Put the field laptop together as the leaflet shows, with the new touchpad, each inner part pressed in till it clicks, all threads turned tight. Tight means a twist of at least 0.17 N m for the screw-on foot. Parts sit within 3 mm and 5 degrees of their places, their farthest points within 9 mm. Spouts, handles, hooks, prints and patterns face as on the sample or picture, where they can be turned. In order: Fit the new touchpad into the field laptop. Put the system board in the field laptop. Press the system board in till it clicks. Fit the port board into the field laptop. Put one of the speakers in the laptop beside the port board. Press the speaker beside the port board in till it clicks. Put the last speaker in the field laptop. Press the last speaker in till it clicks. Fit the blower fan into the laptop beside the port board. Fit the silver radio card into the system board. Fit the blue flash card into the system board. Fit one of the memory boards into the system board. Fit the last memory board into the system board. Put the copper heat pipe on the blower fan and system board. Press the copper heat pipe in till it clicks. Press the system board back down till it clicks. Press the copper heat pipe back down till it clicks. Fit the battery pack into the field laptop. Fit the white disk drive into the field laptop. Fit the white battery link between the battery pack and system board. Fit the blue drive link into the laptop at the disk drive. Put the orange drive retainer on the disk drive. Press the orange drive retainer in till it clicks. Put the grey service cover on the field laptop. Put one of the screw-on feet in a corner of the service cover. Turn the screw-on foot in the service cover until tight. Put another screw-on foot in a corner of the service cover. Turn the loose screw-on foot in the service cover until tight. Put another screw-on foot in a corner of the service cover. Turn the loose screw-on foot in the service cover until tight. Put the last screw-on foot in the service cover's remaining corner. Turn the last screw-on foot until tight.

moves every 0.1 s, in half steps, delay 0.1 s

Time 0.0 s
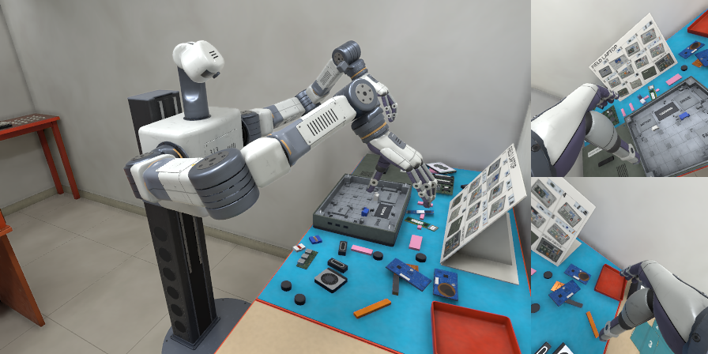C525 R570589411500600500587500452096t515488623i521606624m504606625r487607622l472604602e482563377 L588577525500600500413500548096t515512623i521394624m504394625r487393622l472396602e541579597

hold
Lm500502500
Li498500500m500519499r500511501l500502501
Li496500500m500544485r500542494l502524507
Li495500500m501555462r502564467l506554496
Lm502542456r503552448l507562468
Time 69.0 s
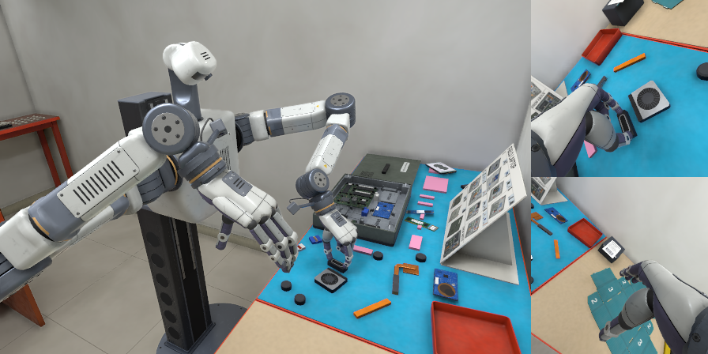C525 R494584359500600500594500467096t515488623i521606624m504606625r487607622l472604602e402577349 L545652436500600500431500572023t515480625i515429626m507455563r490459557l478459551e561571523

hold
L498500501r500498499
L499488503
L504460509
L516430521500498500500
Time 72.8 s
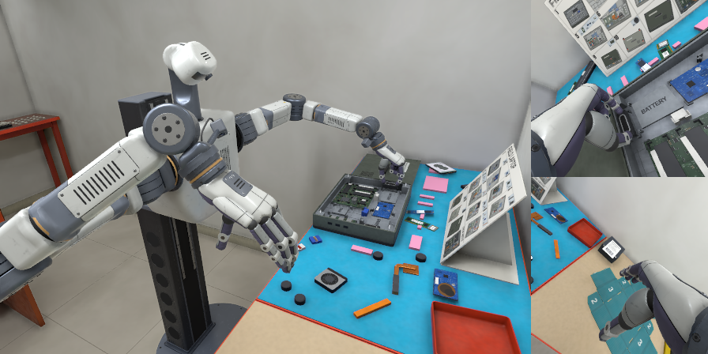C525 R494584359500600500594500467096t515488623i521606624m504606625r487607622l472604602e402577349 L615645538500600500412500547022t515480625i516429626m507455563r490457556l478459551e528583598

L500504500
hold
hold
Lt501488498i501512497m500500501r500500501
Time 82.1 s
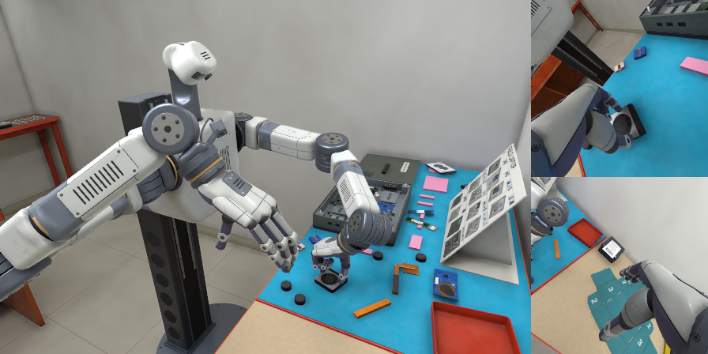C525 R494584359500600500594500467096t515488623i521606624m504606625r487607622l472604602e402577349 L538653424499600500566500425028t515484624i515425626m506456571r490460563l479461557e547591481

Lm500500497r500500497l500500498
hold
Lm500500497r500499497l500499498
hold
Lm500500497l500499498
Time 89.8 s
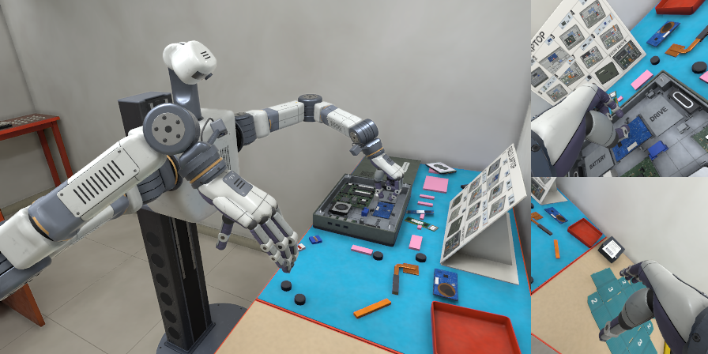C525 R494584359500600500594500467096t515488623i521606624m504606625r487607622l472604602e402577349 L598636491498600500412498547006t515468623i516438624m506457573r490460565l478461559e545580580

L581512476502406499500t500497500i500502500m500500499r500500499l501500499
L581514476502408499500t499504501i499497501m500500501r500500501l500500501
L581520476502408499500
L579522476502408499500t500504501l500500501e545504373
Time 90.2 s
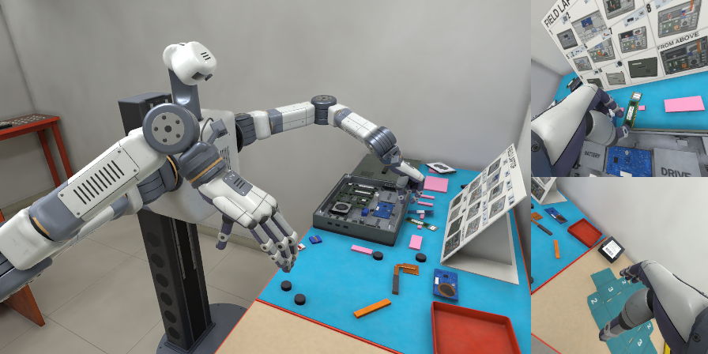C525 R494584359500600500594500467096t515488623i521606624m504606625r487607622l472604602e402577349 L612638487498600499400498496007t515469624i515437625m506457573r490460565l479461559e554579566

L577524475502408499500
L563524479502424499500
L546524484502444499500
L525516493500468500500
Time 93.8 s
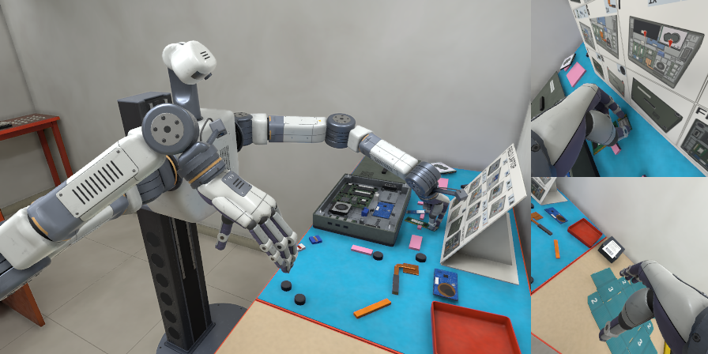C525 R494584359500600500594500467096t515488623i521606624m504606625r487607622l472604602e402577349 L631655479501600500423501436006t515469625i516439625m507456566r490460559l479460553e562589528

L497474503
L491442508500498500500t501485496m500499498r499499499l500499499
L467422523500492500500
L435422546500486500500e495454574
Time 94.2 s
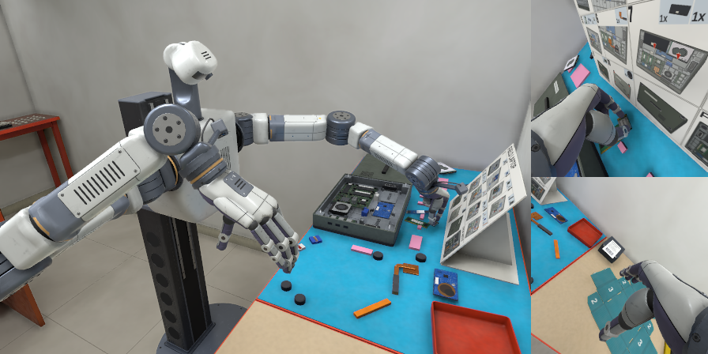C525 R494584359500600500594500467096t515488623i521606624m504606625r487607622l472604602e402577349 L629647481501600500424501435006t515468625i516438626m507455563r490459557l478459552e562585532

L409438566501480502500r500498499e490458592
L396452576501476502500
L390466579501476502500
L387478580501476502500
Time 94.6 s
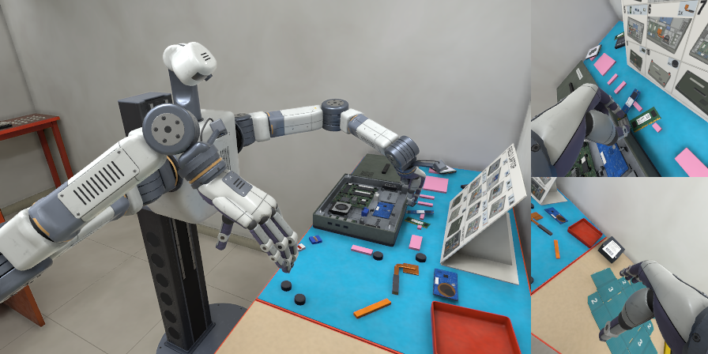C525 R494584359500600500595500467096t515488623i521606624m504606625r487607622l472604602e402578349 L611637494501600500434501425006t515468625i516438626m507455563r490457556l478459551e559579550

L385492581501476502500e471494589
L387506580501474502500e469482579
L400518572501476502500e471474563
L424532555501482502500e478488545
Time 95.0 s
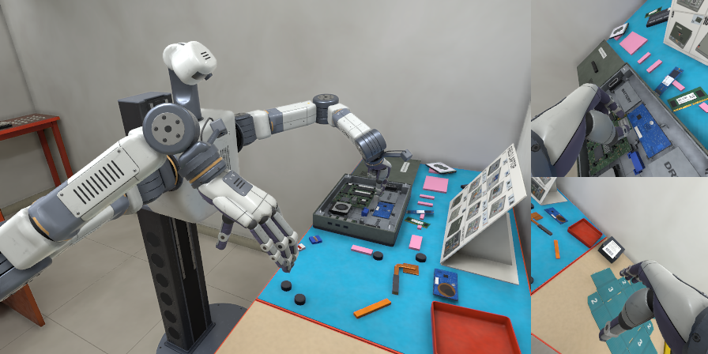C525 R494584359500600500594500467096t515488623i521606624m504606625r487607622l472604602e402577349 L592636507501600500445501416006t515468625i516438626m507455563r490457556l478459551e555578563

L454530533502490504500e488500523
L476520515
L493506503501498502500
hold
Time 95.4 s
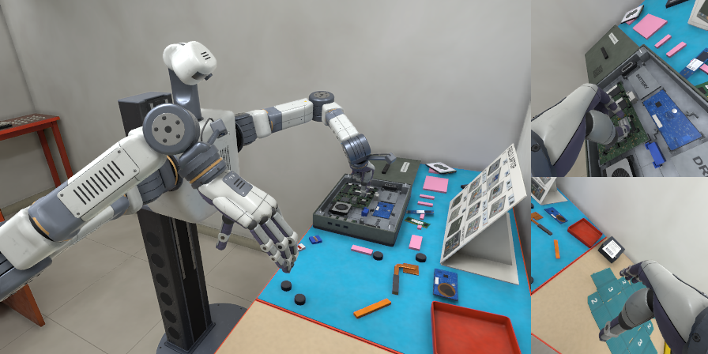C525 R494584359500600500594500467096t515488623i521606624m504606625r487607622l472604602e402577349 L583640513500600501451501413006t515468625i516438626m507455563r490457556l478459551e552577569

L500500500
L501502502
L501512502498498501500
L502522504498496501500
L499530503
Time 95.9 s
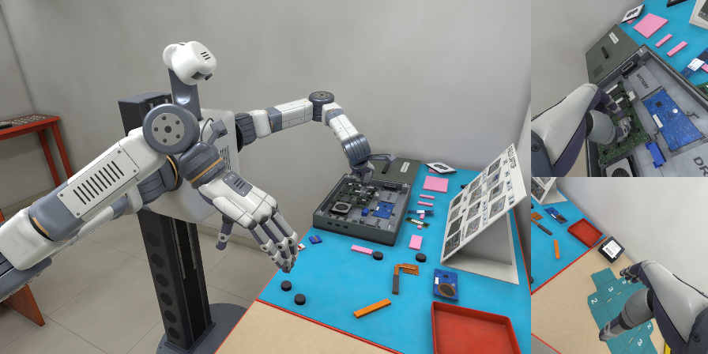C525 R494584359500600500594500467096t515488623i521606624m504606625r487607622l472604602e402577349 L583642513500600500452500412006t515468625i516438626m507455563r490457556l478459551e552577569

L501534502500498500500
L500528500
L500518500
hold
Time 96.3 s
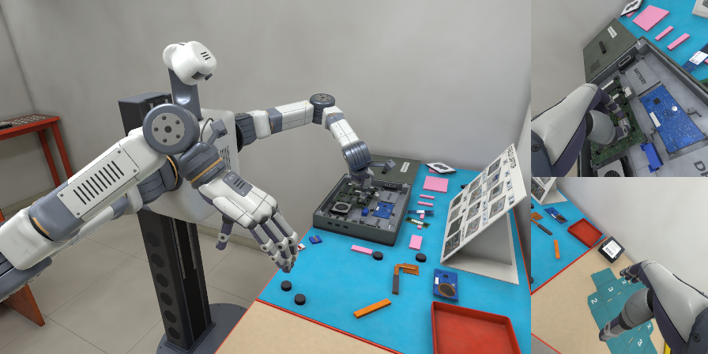C525 R494584359500600500594500467096t515488623i521606624m504606625r487607622l472604602e402577349 L583647514500600500453500412006t514468625i516438626m507455563r490457556l478459551e552579569

hold
hold
L500494500
L502478499t502490497i501508497m500500502r500501502l500500501
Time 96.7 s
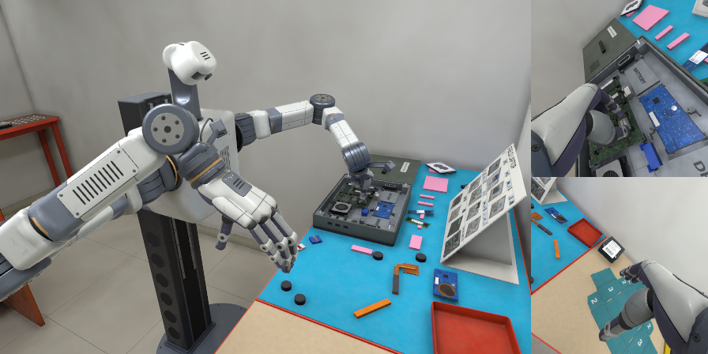C525 R494584359500600500594500467096t515488623i521606624m504606625r487607622l472604602e402577349 L583647514500600500453500412006t514468625i516439626m507455563r490457556l478459551e552579569

L504448498500504500500t501497499i500502499m500503504r500501504l501502503
L511428495500514500500t500509501i498491502m499501509r500502508l501502507
L532442484500540500500m499500508r500501505e492474508
L557470471500568500500m500499506e491480510
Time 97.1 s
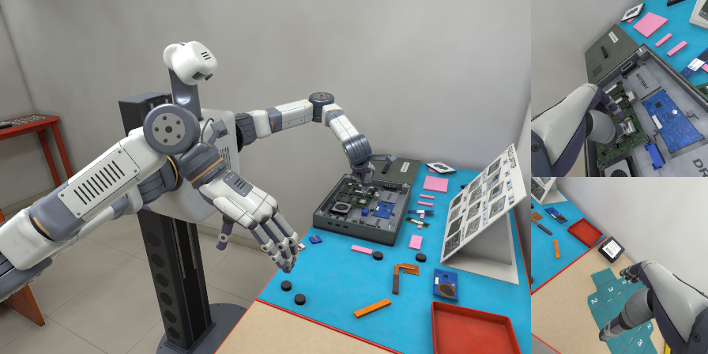C525 R494584359500600500594500467096t515488623i521606624m504606625r487607622l472604602e402577349 L585637513500600500448500415003t515466624i516439625m506457569r490459562l479461556e551576570

L574494463500588500500r500500502l500500502e488492518
L577502462500592500500t500501500m500500502e486500523
L576506465500592500500r500500502
L575508463497592499500
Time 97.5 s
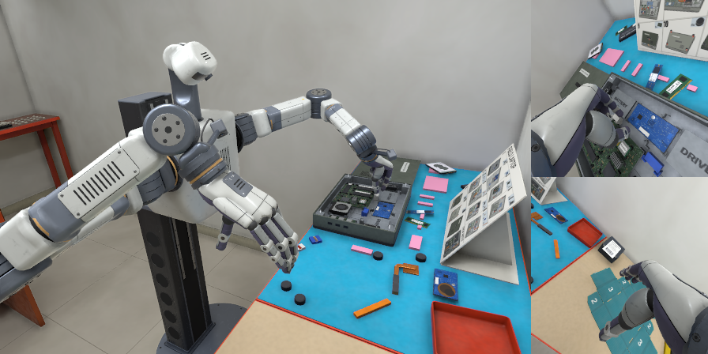C525 R494584359500600500594500467096t515488623i521606624m504606625r487607622l472604602e402578349 L596636507499600500414500449009t515471624i515436626m507457574r490459564l479461559e550575573

L575512463497594499500r500501501
L577514462497594499500r500501501e498508505
L577518462499592498500e506508493
L574520463497588499500e515508478
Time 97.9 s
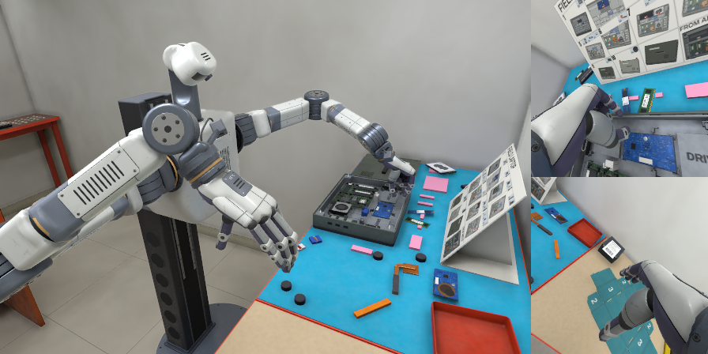C525 R494584359500600500594500467096t515488623i521606624m504606625r487607622l472604602e402577349 L612638499499600501401499515010t515471624i515436626m506457574r490460566l479461559e549577575

L563522468497574497500e517510473
L551520476497558497500
L529516487497534497500
hold
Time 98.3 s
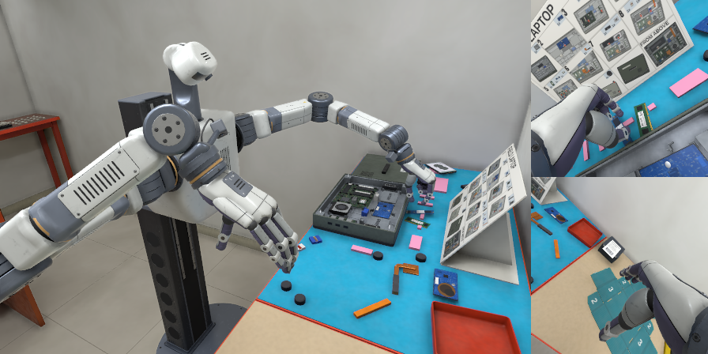C525 R494584359500600500594500467096t515488623i521606624m504606625r487607622l472604602e402578349 L623642494500600501416499555010t515471624i515436626m506457574r490460566l479461559e551578570

L502502499
L500500500500500500500
hold
hold
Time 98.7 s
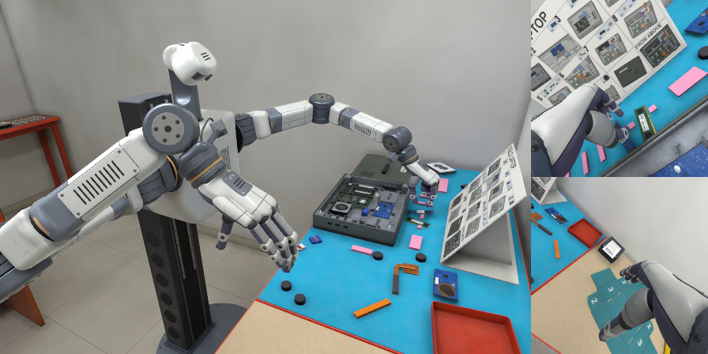C525 R494584359500600500594500467096t515488623i521606624m504606625r487607622l472604602e402578349 L624642493500600500420500560010t515471624i515436626m506457574r490460566l479461559e552579570

L496514495
L492528491500502500500
L486546482501504502500
L484554479500506500500
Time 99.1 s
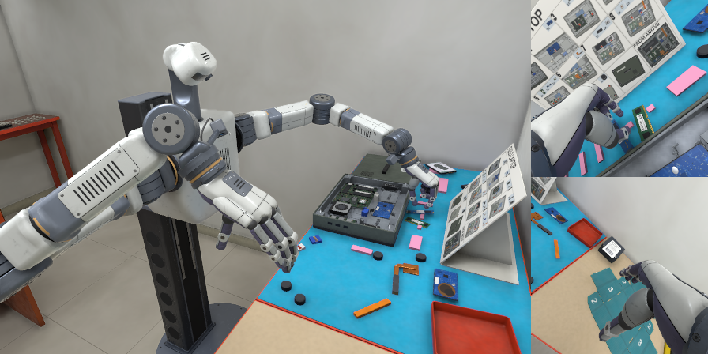C525 R494584359500600500594500467096t515488623i521606624m504606625r487607622l472604602e402578349 L624645493500600500420500560010t515471624i515436626m506457574r490460566l479461559e552580569

L488550481
L492536492500502500500
L497522499
L500514500
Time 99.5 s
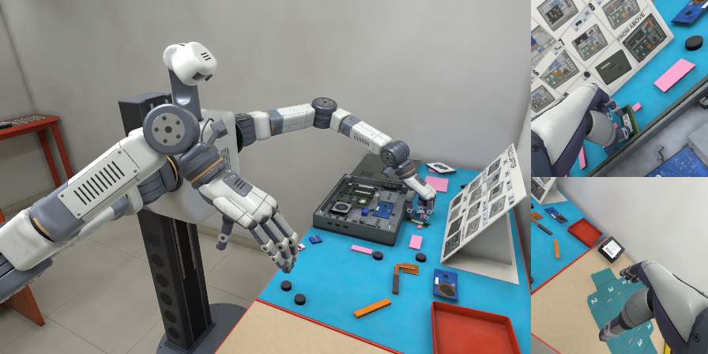C525 R494584359500600500594500467096t515488623i521606624m504606625r487607622l472604602e402578349 L621654489500600500422500563010t515471624i515436626m506457574r490460566l479461559e553583567

hold
L500504500
Li500499500
hold
Li500498500
L502504499
L503504497
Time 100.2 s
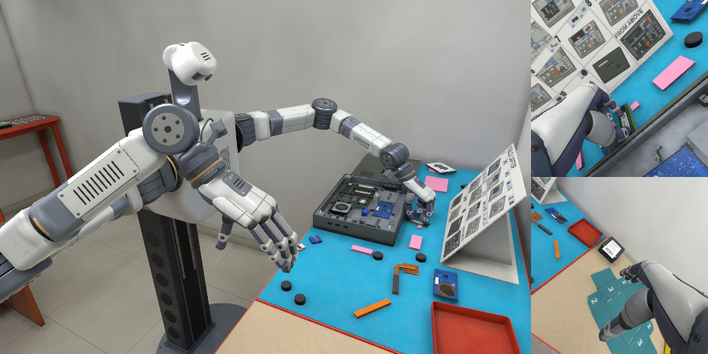C525 R494584359500600500594500467096t515488623i521606624m504606625r487607622l472604602e402578349 L622655489500600500422500563010t515471624i515436625m506457574r490460566l479461559e553583567

L506504493
L509502492
L512502488i499497500
L514504487
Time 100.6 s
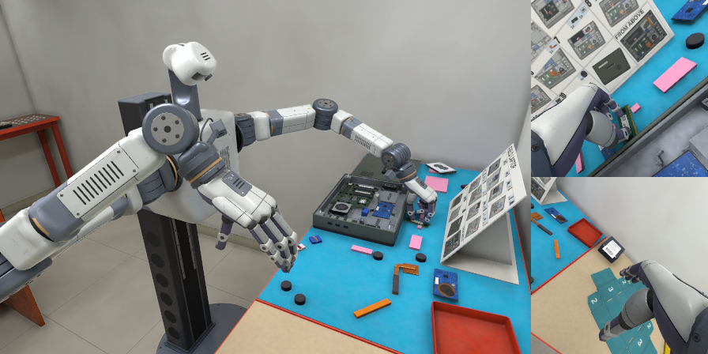C525 R494584359500600500594500467096t515488623i521606624m504606625r487607622l472604602e402578349 L623655488500600500422500563010t515472624i515436625m506457574r490460566l479461559e554584565

L512498488i499497501
L509486492t500498500
L511474506500496500500t501494499i501504499m500500499r500500499
L518462531500490500500t500500501i500502500m500500499r499500500e492482517
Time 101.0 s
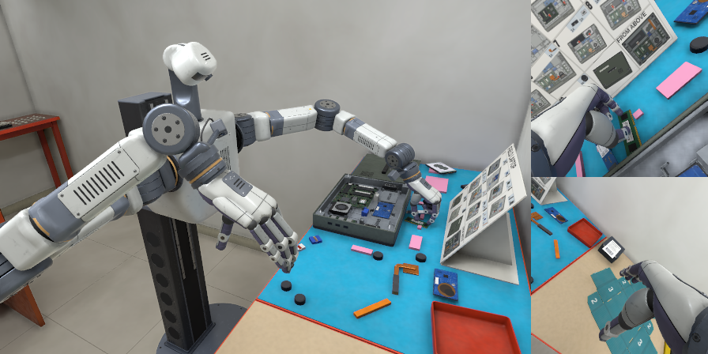C525 R494584359500600500594500467096t515488623i521606624m504606625r487607622l472604602e402578349 L625654486499600500422499563011t515471624i515433626m506457574r490460566l479461559e555584563

L526458560500482500500t500501500i500501500m500499500r500500501e486476528
L536460582500474500500m500500501r500500501
L536468587500472500500
L530476570500476500500
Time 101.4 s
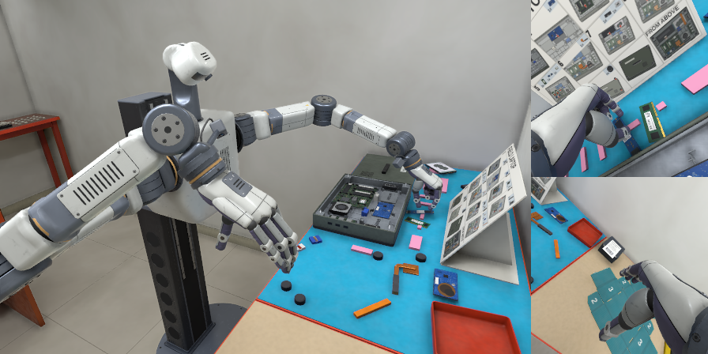C525 R494584359500600500594500467096t515488623i521606624m504606625r487607622l472604602e402578349 L631646500499600500413500550010t515471624i515435626m506456574r490460566l479461559e552580569

L519484544500484500500
L510492522
hold
hold
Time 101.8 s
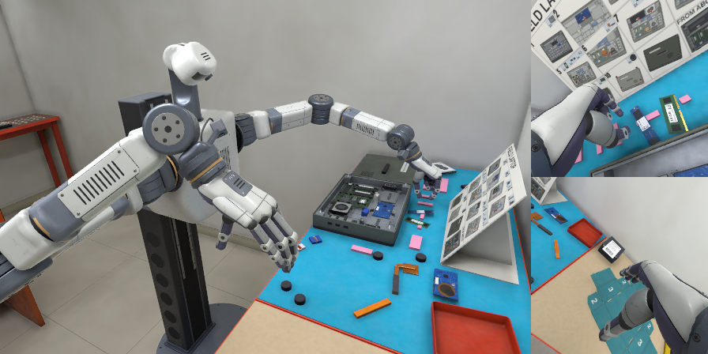C525 R494584359500600500594500467096t515488623i521606624m504606625r487607622l472604602e402578349 L633644506499600500410500544010t515471624i515435626m506457575r490460566l479461559e551580571

hold
L499500498502482499500t500498500i500503500
L497498497502462499500t500494499i501507498m500500498r500500498l500500499
L492498492500436500500t500498500i500503499m500500499r500500499l500501500
L490498491500416500500t501495499i501505499m500500499l500500499e517482464
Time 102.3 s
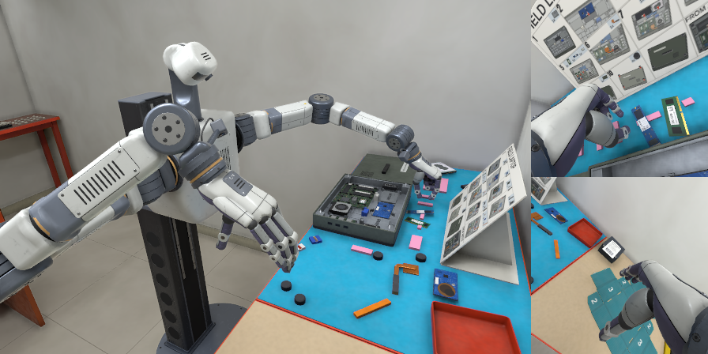C525 R494584359500600500594500467096t515488623i521606624m504606625r487607622l472604602e402578349 L633644506500600501406499534007t515469624i515438625m506457574r490460566l479461559e551579571

L490500491500406500500t500501500i500499500m500500501r500500501l500500501
L492498491502402499500t500496499i500503499m500500499r500500499l501500499
L492500492502402499500t499503501i499497501m500500501r500500501l501500501
L490502491500400500500t500498500i500501500m499500500r500499500l501500500e530498413
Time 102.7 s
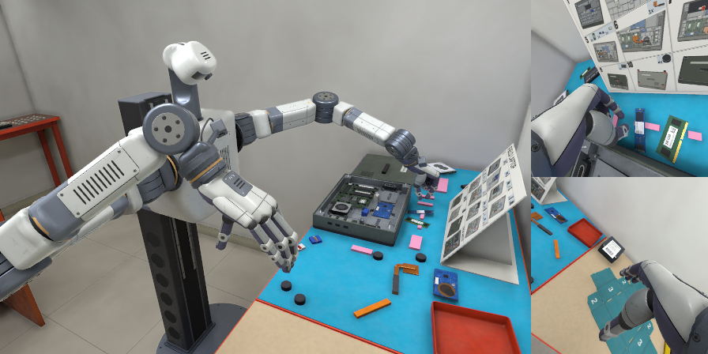C525 R494584359500600500594500467096t515488623i521606624m504606625r487607622l472604602e402577349 L631643505500600500403500477002t515466623i516441624m506456574r490460566l478461559e555577562

L490502491501400502500t501495499i501505499m500500498r500499498l500499498e526502406
L490502491501404502500t500501500i500498500m500500501r500500501l500500501e520502406
L490502493501420502500t500498500i500501500m500500501r500501500l500500501
L493504494501440502500t499504501i499496501r500500502
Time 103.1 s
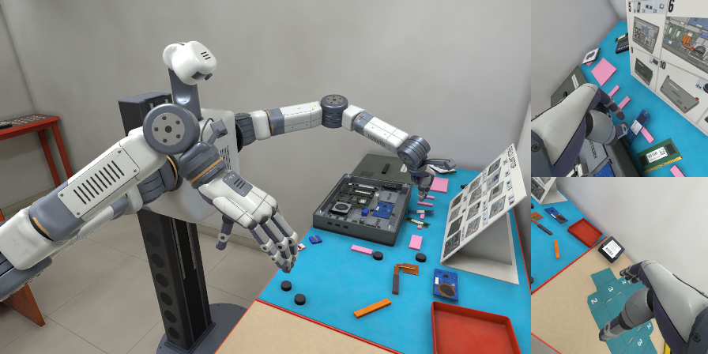C525 R494584359500600500594500467096t515488623i521606624m504606625r487607622l472604602e402577349 L630643503500600500437500422000t516463623i516443624m506456573r490459565l479460558e560577546

L495504498501466502500t500502501
hold
Li500499501
hold
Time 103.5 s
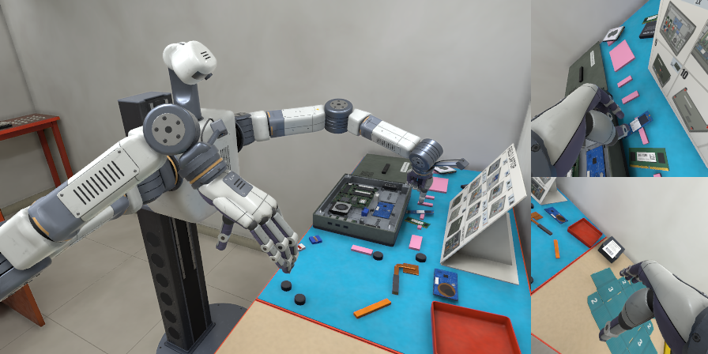C525 R494584359500600500594500467096t515488623i521606624m504606625r487607622l472604602e402577349 L629644503500600500461500408004t515467624i516440625m506456574r490460566l479461560e562579537

hold
L507518497500500500500
L515536494
L516548493
L512544493499500498500
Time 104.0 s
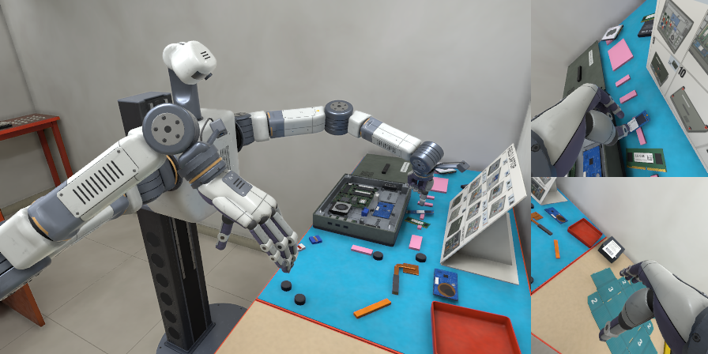C525 R494584359500600500594500467096t515488623i521606624m504606625r487607622l472604602e402577349 L630648502499600500461500408004t515467625i516439626m506456574r490460566l479461560e562582534

L507534497
L502522499
L500510500
hold
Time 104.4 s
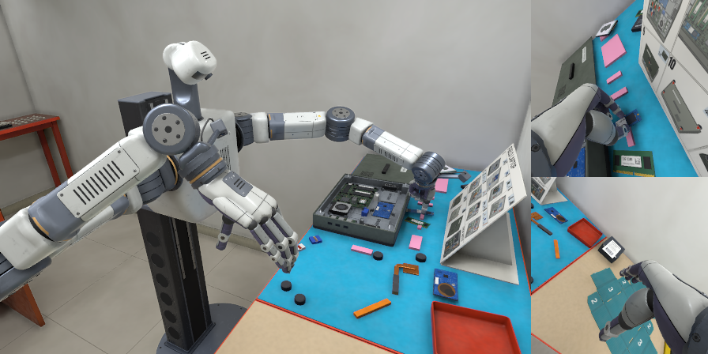C525 R494584359500600500594500467096t515488623i521606624m504606625r487607622l472604602e402577349 L631654501500600500461500408004t515467625i516439626m506456574r490460566l479461560e562585533

hold
Lt499495500i500506500
Lt500495500
Lt500494500i500503500
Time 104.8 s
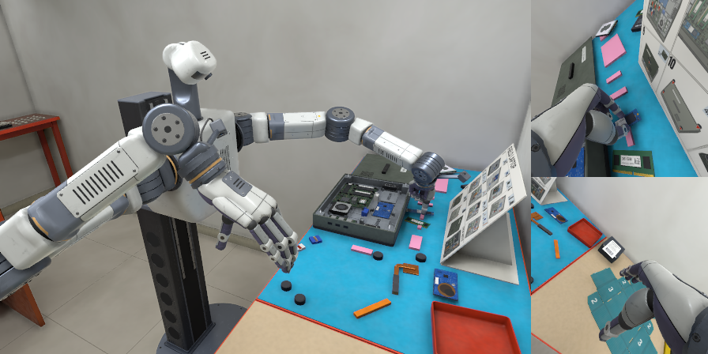C525 R494584359500600500594500467096t515488623i521606624m504606625r487607622l472604602e402577349 L631654501501600500461500408001t515465625i515440627m506456574r490460566l479461560e562585533

Lt500494500i500501499
Lt500494500
Lt500496498i501507498
Lt501492497i502511497m500500498r500500498l500500499
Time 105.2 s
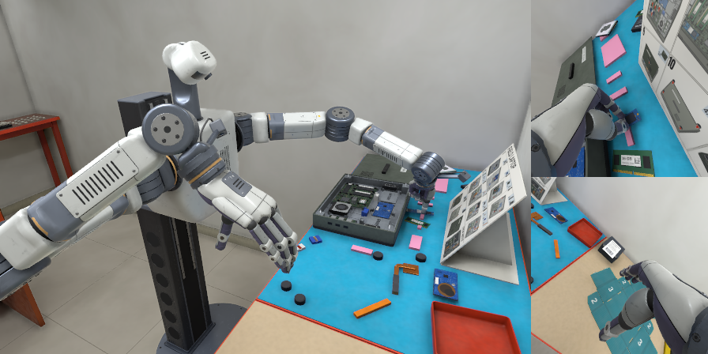C525 R494584359500600500594500467096t515488623i521606624m504606625r487607622l472604602e402577349 L631654501500600499461500408000t515462626i516441626m506456574r490460566l479461560e562585533

Lt501488495i502515496m500500497r500500497l500500497
Lt501486495i502516495m500500497l501500497
Lm500500497r500500497
Lm500500497r500500497l501499498
Lm500500497l500500498
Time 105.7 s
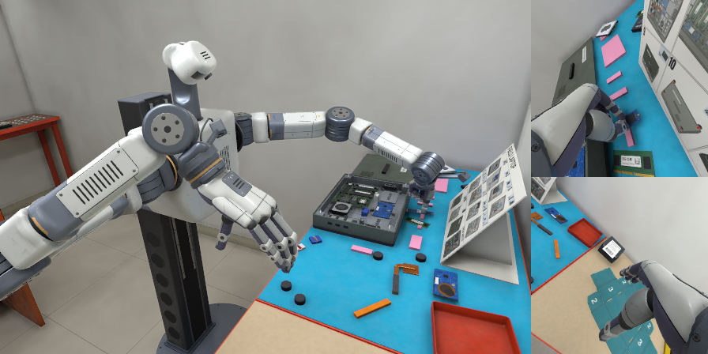C525 R494584359500600500594500467096t515488623i521606624m504606625r487607622l472604602e402577349 L631654501501600500461500408000t515463625i516443626m506456569r490460562l479460556e562585533

Lm500500497r500500497l500500498
Lm500500497r500500497l500500498
hold
Lm500500497r500499497l500499498
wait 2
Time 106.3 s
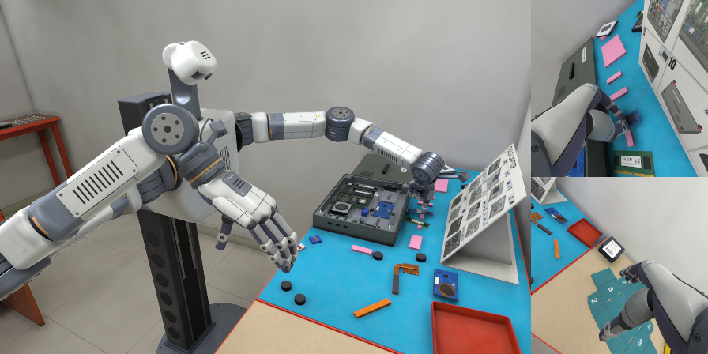C525 R494584359500600500594500467096t515488623i521606624m504606625r487607622l472604602e402577349 L631654501501600500461500408000t515463625i516443626m506456566r491460559l479460553e562585533

L500500500m500499498r499499499l500499498
L498490501
L493462503500506500500
L483436512500514500500r500499499e496454545
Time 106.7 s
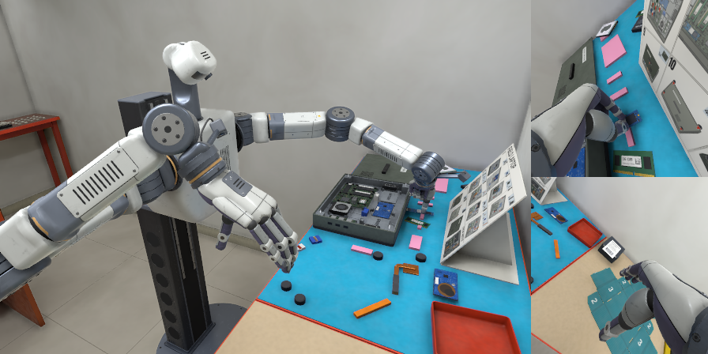C525 R494584359500600500594500467096t515488623i521606624m504606625r487607622l472604602e402577349 L631653501500600500461500408000t514463625i516443626m506455564r490458557l478459551e562584533

L460430528500534500500
L437442545501550502500r500499499
L418456558501566502500
L406464565498578501500
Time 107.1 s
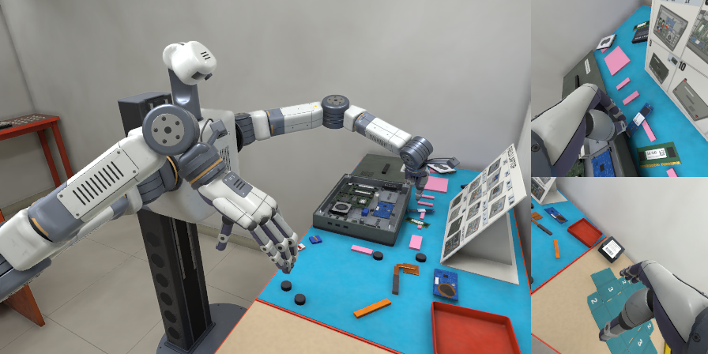C525 R494584358500600500594500467096t515488623i521606624m504606625r487607622l472604602e402577349 L625642506500600500444500417000t514458624i517448625m506455563r490458556l478458551e559576549

L397472569498586501500
L390478572500590500500
L387486571501592502500
L390494572501592502500t501498499i500502499m500500499r500499499l500499500
